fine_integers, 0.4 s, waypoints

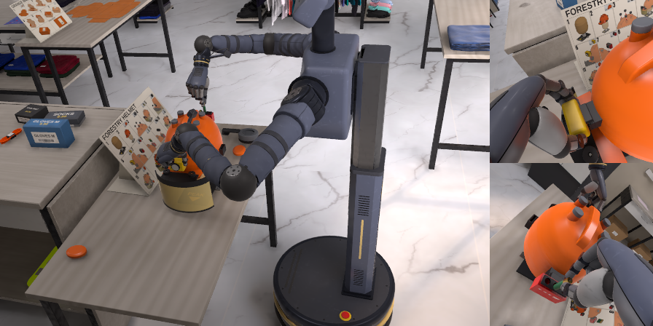R 527 -72 298, 2 6 -100, -4 100 6, 0, tips 15 38 124, 16 58 125, 7 45 62, -10 42 56, -22 42 51. L 513 246 236, 1 -37 -93, -100 -4 1, 47, tips 14 -17 124, 24 -79 125, 6 -79 125, -10 -43 56, -22 -42 51. Base. Camera -190 1424 1163, 29 -76 -58, -95 -30 -9
52739,-7166,29780,-671,31211,964,0,1502,3832,12391,1585,5832,12478,678,4504,6246,-1004,4206,5620,-2184,4164,5096,51288,24565,23632,20569,-19655,3840,4735,1445,-1675,12415,2368,-7901,12537,592,-7918,12488,-1021,-4275,5608,-2202,-4190,5097,0,0,0

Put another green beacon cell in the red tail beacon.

52649,-7039,29766,-672,31207,962,42,1614,5056,11976,1759,4685,12020,674,4511,6248,-1053,4157,5685,-2114,4083,5162,51293,24555,23596,20564,-19666,3835,3222,1899,-6260,10719,2162,-5487,12029,535,-5520,11697,-1034,-4302,5602,-2164,-4190,5086,1,0,-1
